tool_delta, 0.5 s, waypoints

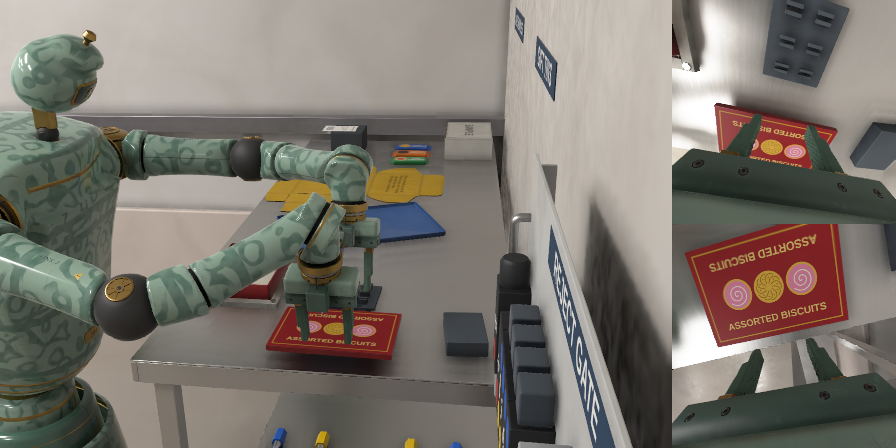R -32 580 1045, 3 98 18, 98 0 -19, 60. L 5 575 1223, -3 98 -17, 98 0 -19, 60. Base. Camera 651, -1 35 94, 100 3 0

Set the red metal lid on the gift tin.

R499501503499500500500 L500501503499500500500 B500500500
